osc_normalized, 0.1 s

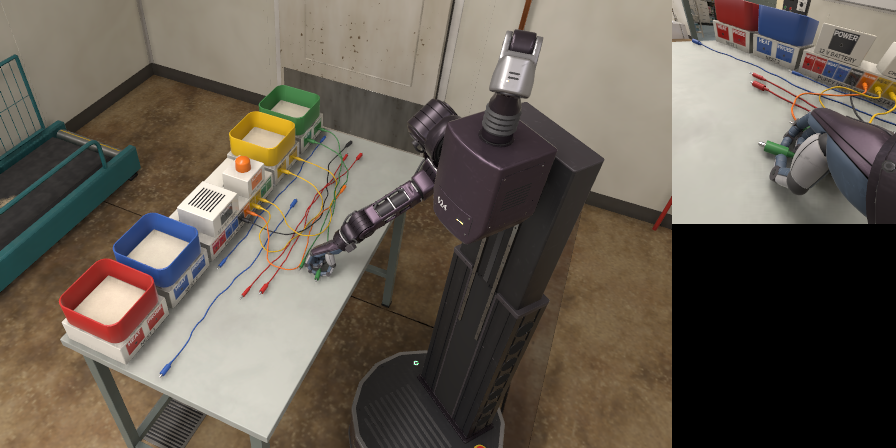R 281 -293 -3, 33 33 -88, 70 -72 0, 3, tips 15 27 89, 17 47 91, 5 37 57, -8 34 52, -17 33 47. Base. Camera 791 651 1262, -36 -61 -70, -88 48 4

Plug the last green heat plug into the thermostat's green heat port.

[0.000, 0.000, 0.000, 0.000, 0.000, 0.000, 1.00, 0.000, 0.000, 0.000, 0.000, 0.000, 0.000, 0.000, 0.000, 0.000, 0.000, 0.000, 0.000, -0.003, -0.004, -0.007, 0.000, 0.000, 0.000]
